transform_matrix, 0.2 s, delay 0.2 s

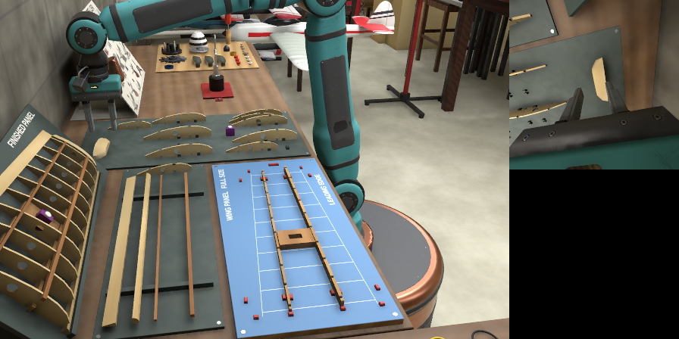R 700 39 64, 0 1 -100, 100 -3 0, 41. Camera 536 1161 538, -16 -86 -49, -98 19 0
matrix: 0.026 1.000 0.000 0.700 1.000 -0.026 0.006 0.039 0.006 0.000 -1.000 0.064; gripper: 0.041

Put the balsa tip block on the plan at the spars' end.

matrix: 0.075 0.997 0.003 0.711 0.997 -0.075 0.005 0.025 0.006 0.002 -1.000 0.038
